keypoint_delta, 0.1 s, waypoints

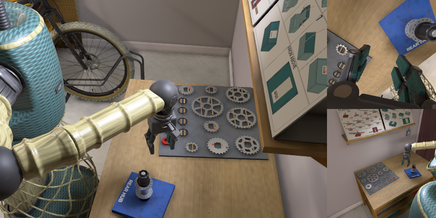R 1 862 774, -3 100 7, -95 0 -31, 58. Camera 1044, 1 67 74, 100 -1 0

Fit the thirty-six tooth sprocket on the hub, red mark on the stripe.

R544519562473498532500499497
